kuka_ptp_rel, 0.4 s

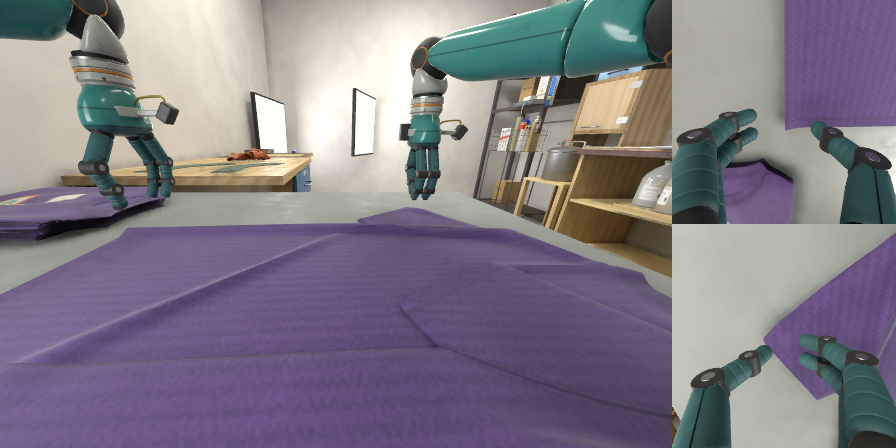R joints 104 40 -56 51 76 -97 -149, 668 -174 52, 0 -1 -100, -100 -1 0, 29, tips 0 -22 143, 12 24 145, -12 24 145. L joints 84 72 -43 93 -95 101 -140, 545 314 73, 0 0 -100, -100 -1 0, 59, tips 0 39 145, 12 -38 146, -12 -37 147. Torso joints 385. Base. Head 0 20. Camera 189 0 149, 94 0 -34, 0 -100 0

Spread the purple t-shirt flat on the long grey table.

R: PTP_REL {A1 -1.56, A2 -0.21, A3 -0.10, A4 0.71, A5 -0.55, A6 1.30, A7 0.43}
R: GRIP(40.0)
R: SET_thumb({thumb_x 0.0, thumb_y -9.7, thumb_z 2.8})
R: SET_index({index_x 0.0, index_y 5.2, index_z 2.1})
R: SET_middle({middle_x 0.0, middle_y 4.7, middle_z 1.9})
L: GRIP(59.8)
